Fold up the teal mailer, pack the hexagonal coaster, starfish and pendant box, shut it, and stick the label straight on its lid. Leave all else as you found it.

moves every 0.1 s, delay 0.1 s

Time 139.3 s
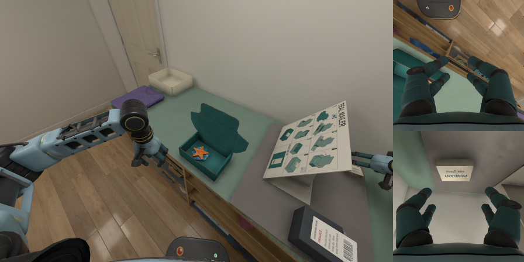C546 R686630327528577558410500543095t518445631i519555631m481555631r481445631e626559239 L459609318499600500400499509034t519525631i519475631m481475631r481525631e391568285

hold
hold
hold
hold
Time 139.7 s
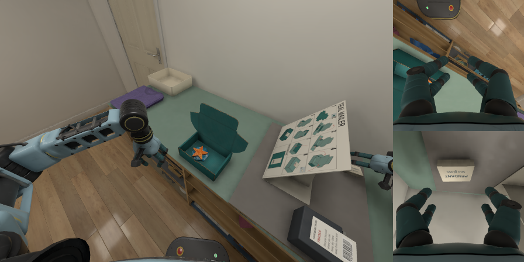C546 R687629327528577558410500543095t518445631i519555631m481555631r481445631e627559239 L458609317500600500400500509034t519525631i519475631m481475631r481525631e391568284

R500502500t500502500i500499500r500501500
R502511502501500499500t500503501i500497501m500497501r500503501
R504522505503501498500t500507501i500491501m500491501r500510501
R504528505t500503500i500498500m500498500r500503500
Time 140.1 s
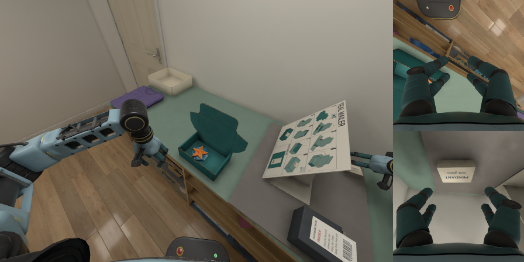C546 R687631328528576558410500543091t518447631i519554632m481554632r481447631e626560240 L459609318500600500400500509034t519525631i519475631m481475631r481525631e391568285

R504528504t500506501i500492501m500493501r500508501
R502525502501501499500t500499500i500502499m500502499r500497499
R501521500
R499513499i500503499r500496499
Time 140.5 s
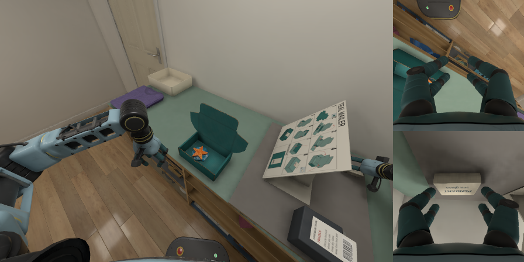C546 R688641329529575560410500544082t518451632i519549632m481549632r481452632e624567245 L459609317500600500400500509034t519525631i519475631m481475631r481525631e391568284

hold
hold
hold
Rt501499499i500501500
hold
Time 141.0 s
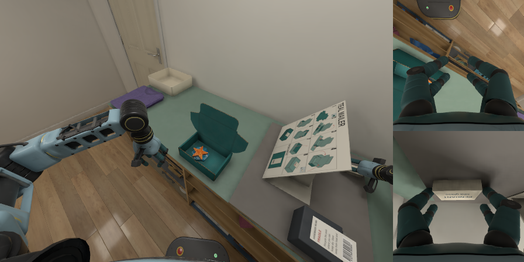C546 R689643330530574560411500545086t518449631i519551631m481552631r481449631e623569247 L459609318500600500400500509034t519525631i519475631m481475631r481525631e391568285

Rt501511500i500488500m500488500r500512500
Rt500513500
Rt500513500m500489500r500512500
Rt500512500i500488500m500489500r500512500
Rt500511500i500487500m500489500r500510500
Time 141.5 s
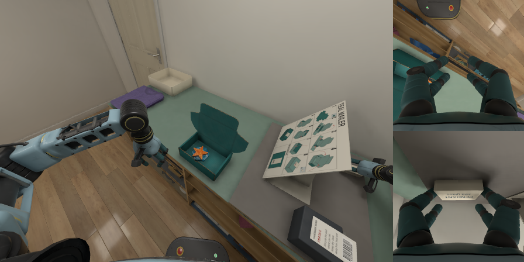C546 R689643330530574560410500545072t518459631i519546631m481541631r481460631e624569247 L459609318500600500400500509034t519525631i519475631m481475631r481525631e391568285

Rt500506500m500495500r500505500
Rt501500500i500499500m500495500r500504500
Rt501503500i500494500m500497499r500504499
Rt501508499i500487500m500490498r500510498
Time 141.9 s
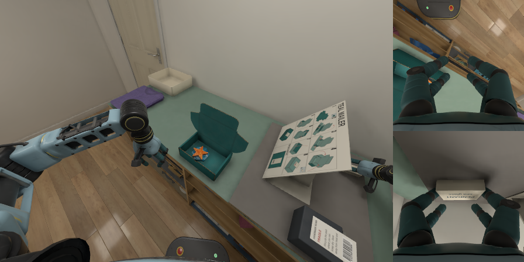C546 R689643330530574560410500545067t518461631i519545631m481533631r481467631e624569247 L459609318500600500400500509034t519525631i519475631m481475631r481525631e391568285

Rt500512499i500480499m500484497r500516497
Rm500486497r500514497
Rt500514498i500477498m500488497r500512497
Rt500515498i500476498m500492498r500508498
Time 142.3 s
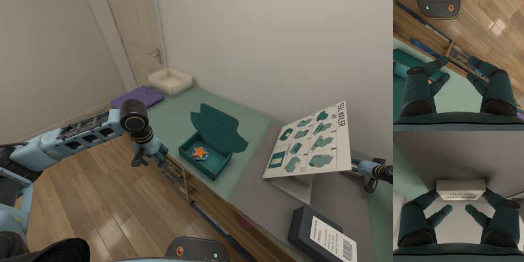C546 R689643330530574560410500545065t518463631i519544631m481519629r481481629e624569247 L459609318500600500400500509034t519525631i519475631m481475631r481525631e391568285

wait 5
R500501499
hold
hold
hold
R499494499499499500500
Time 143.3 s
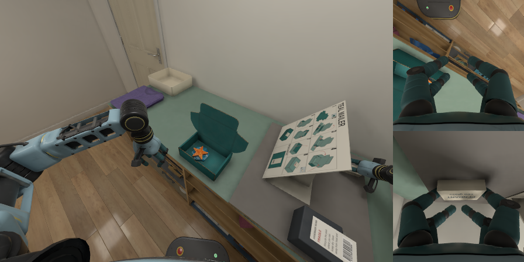C546 R689643329530574560410500545064t518464631i519544631m481513627r481487627e623569247 L459609318500600500400500509034t519525631i519475631m481475631r481525631e391568285

R497483498498498500500m500501501r500499501
R491471497495496502500
R482464493489492504500
R471462488482486507500t501513499i500477498m500501500
